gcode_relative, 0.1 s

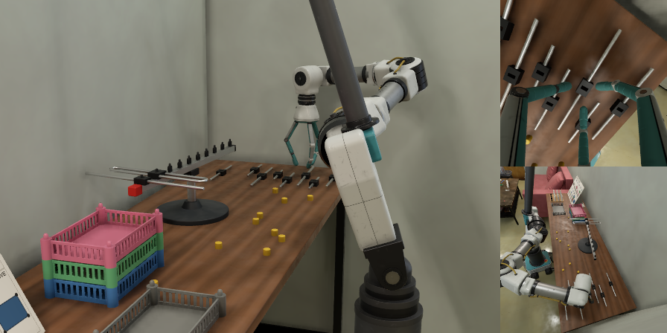R 240 -699 53, 0 0 -100, -99 16 0, 48, tips 0 -31 200, 26 16 199, -26 15 199. Base. Camera 140 1525 597, 13 -96 -24, -99 -13 0

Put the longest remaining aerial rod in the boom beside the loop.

G91 G1 X0.2 Y0.0 Z-9.1 A0.0 B0.0 C0.0 S47.1
M100 (thumb) 0.0 2.2 -0.7
M100 (index) -1.1 -1.1 0.0
M100 (middle) 1.1 -0.6 0.0
